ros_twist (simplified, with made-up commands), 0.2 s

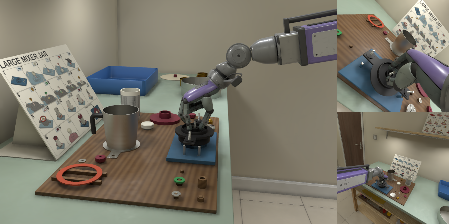R 657 6 81, 0 0 -100, 99 12 0, 18, tips 15 29 121, 25 63 123, 5 63 122, -8 29 64, -17 31 56. Base. Camera 600 928 406, 14 -94 -30, -99 -15 2

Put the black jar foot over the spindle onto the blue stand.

twist: {linear: {x: 0.002, y: -0.002, z: -0.006}, angular: {x: 0.00, y: 0.01, z: 0.22}}
gripper: {position: 0.004}
thumb: {thumb_x: 0.000, thumb_y: 0.000, thumb_z: 0.000}
index: {index_x: -0.001, index_y: -0.009, index_z: -0.001}
middle: {middle_x: 0.005, middle_y: 0.007, middle_z: 0.008}
ring: {ring_x: 0.000, ring_y: 0.000, ring_z: 0.000}
little: {little_x: 0.000, little_y: 0.000, little_z: 0.000}
cmd_vel: {linear: {x: 0.000, y: 0.000}, angular: {z: 0.00}}
